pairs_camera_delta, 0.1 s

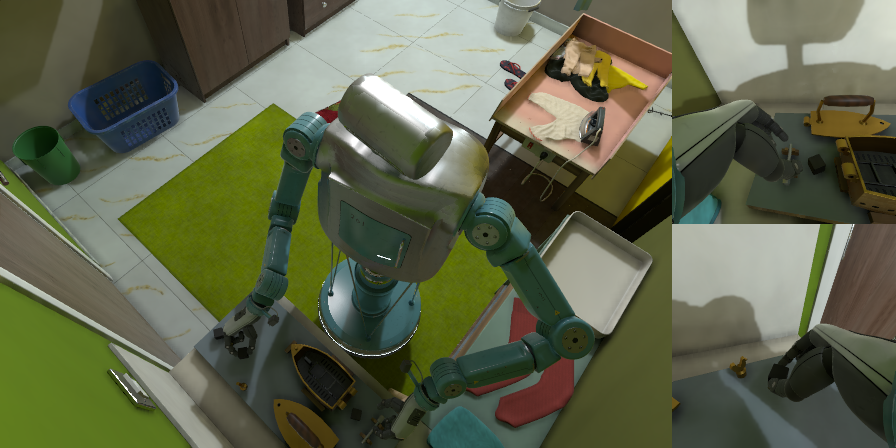R -258 351 1159, 6 90 43, -99 10 -7, 10, tips 15 29 124, 16 65 125, 7 44 65. L 108 485 1048, -55 28 78, 25 -84 48, 22, tips 15 -21 124, 15 -73 126, 6 -43 75. Base. Camera 1274, 1 -49 -87

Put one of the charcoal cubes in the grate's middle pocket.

R: position x=+48 y=+1 z=-28 rotation rx=+0.0 ry=-4.3 rz=-7.6 grip=-10 thumb thumb_x=+1 thumb_y=+14 thumb_z=-4 index index_x=+2 index_y=-14 index_z=-4 middle middle_x=+0 middle_y=+0 middle_z=-1 | L: position x=+0 y=+0 z=+0 thumb thumb_x=+0 thumb_y=+0 thumb_z=+0 index index_x=+0 index_y=+0 index_z=+0 middle middle_x=+0 middle_y=+0 middle_z=+0 | base forward=+0 left=+0 turn_left=+0.0
